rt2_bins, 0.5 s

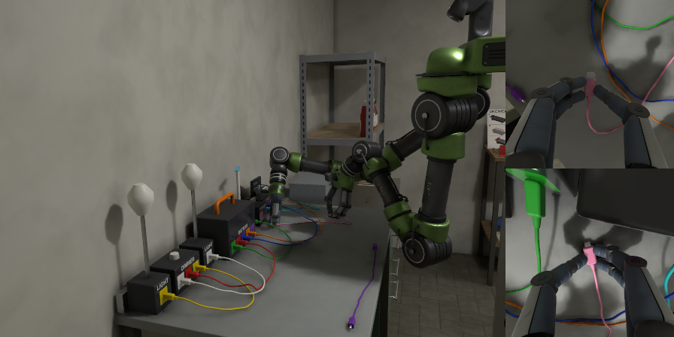R 656 120 17, 9 4 -100, 48 -88 0, 9, tips 0 -12 144, 12 13 147, -12 15 146. L 427 116 82, 17 31 -94, 88 -47 0, 9, tips 0 13 144, 12 -13 145, -12 -13 145. Base. Camera -102 1402 526, 54 -82 -20, -84 -54 -4

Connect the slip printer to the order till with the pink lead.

0 105 120 158 129 129 94 255 128 121 135 128 133 133 128 134 132 128 128 128 128 128 128 255 128 128 128 128 128 128 128 128 128 128 128 128
